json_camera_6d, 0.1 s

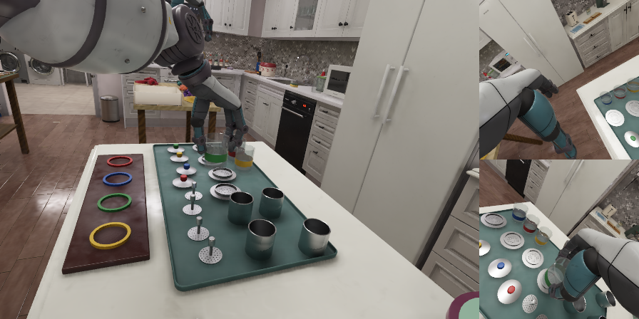R -56 -37 616, -10 91 40, 79 -17 59, 51, tips 21 21 153, 30 92 154, 6 92 155. L -178 -438 892, -11 91 39, -92 6 -39, 119, tips 22 14 152, 30 -130 154, 6 -130 154. Camera 353, 11 -91 -39
{"right": {"position": [-0.056, -0.037, 0.616], "rotation": [-0.603, -0.371, 0.707, 0.792, -0.172, 0.586], "gripper": 0.051, "thumb": [0.021, 0.021, 0.153], "index": [0.030, 0.092, 0.154], "middle": [0.006, 0.092, 0.155]}, "left": {"position": [-0.178, -0.438, 0.892], "rotation": [0.380, 0.402, -0.833, -0.919, 0.060, -0.390], "gripper": 0.119, "thumb": [0.022, 0.014, 0.152], "index": [0.030, -0.130, 0.154], "middle": [0.006, -0.130, 0.154]}}

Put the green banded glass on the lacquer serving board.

{"right": {"position": [-0.107, -0.031, 0.595], "rotation": [-0.539, -0.383, 0.750, 0.836, -0.134, 0.532], "gripper": 0.036, "thumb": [0.022, 0.032, 0.152], "index": [0.030, 0.085, 0.153], "middle": [0.006, 0.088, 0.154]}, "left": {"position": [-0.178, -0.437, 0.893], "rotation": [0.380, 0.403, -0.833, -0.919, 0.059, -0.391], "gripper": 0.119, "thumb": [0.022, 0.014, 0.152], "index": [0.030, -0.130, 0.154], "middle": [0.006, -0.130, 0.154]}}
